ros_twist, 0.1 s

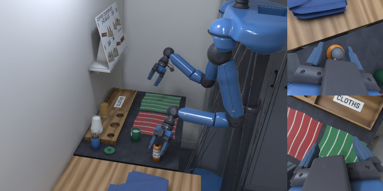R 515 -210 182, 35 33 -88, 69 -73 0, 94. L 308 359 73, 21 57 -79, 94 -35 0, 63. Base. Camera 8 1572 1101, 27 -83 -49, -94 -33 4

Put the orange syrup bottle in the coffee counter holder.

right_twist: {linear: {x: 0.000, y: 0.000, z: 0.000}, angular: {x: 0.00, y: 0.00, z: 0.00}}
right_gripper: {position: 0.094}
left_twist: {linear: {x: 0.008, y: 0.020, z: -0.025}, angular: {x: 0.00, y: 0.00, z: 0.00}}
left_gripper: {position: 0.037}
cmd_vel: {linear: {x: 0.000, y: 0.000}, angular: {z: 0.00}}
